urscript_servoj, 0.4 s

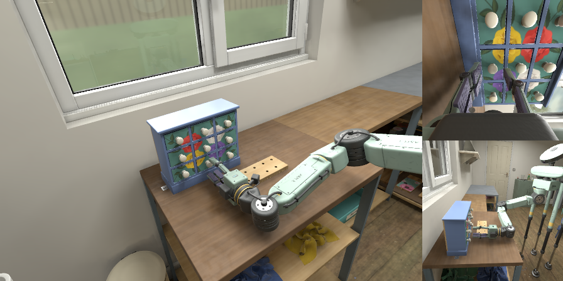R joints 26 74 -100 99 -17 -95 9, 903 134 70, 94 -33 0, -1 -2 100, 46. Torso joints 571. Base. Camera 477 603 528, 59 -65 -48, -77 -63 -10
servoj([0.4537, 1.2984, -1.7512, 1.7302, -0.2915, -1.6614, 0.1535])
rq_move(158)
set_torso([0.571])
set_base([0.000, 0.000, 0.0000])

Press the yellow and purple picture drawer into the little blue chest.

servoj([0.4491, 1.3293, -1.6286, 1.9420, -0.1072, -1.8398, 0.0312])
rq_move(128)
